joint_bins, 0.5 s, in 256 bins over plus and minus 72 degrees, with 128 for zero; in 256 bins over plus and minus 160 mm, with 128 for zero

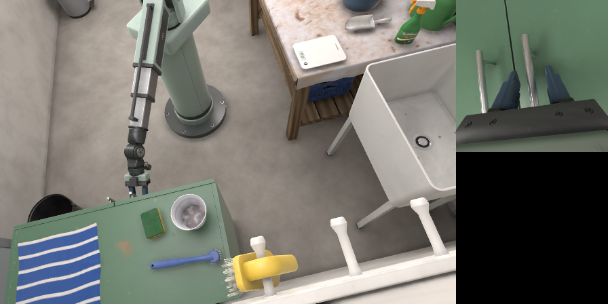R joints 66 72 109 109 20 -18 -24, 417 -777 205, 43 -70 -58, 85 52 0, 44. Camera 1011 -761 1346, -30 30 -90, 84 54 -10

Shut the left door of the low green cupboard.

129 130 113 113 128 126 128 227
